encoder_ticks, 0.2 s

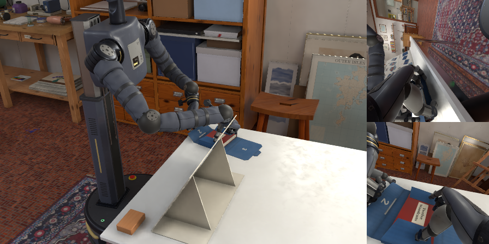R joints 50 25 -63 73 90 -62 -28, 524 -29 782, -32 15 -93, 42 91 0, 66, tips 14 -10 123, 15 99 126, 6 43 74, -10 40 66, -22 39 60. L joints 9 36 -47 116 48 -42 -78, 401 30 755, 63 -22 -74, 32 95 0, 41, tips 18 -9 115, 15 -84 116, 6 -44 74, -10 -40 66, -21 -39 60. Torso joints 672. Base. Camera 829 -1519 1666, -28 84 -47, 96 29 -4
2621,2330,1333,2875,3069,1345,1726,66,14,-10,123,15,99,126,6,43,74,-10,40,66,-22,39,60,2148,2457,1511,3368,2599,1568,1156,41,18,-9,115,15,-84,116,6,-44,74,-10,-40,66,-21,-39,60,672,0,0,2048

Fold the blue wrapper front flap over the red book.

2613,2325,1333,2858,3075,1348,1706,51,11,-7,123,15,94,127,6,43,74,-10,40,66,-21,40,59,2187,2433,1505,3328,2619,1557,1146,39,15,-10,114,15,-84,116,6,-44,74,-10,-40,66,-21,-39,60,671,0,0,2048
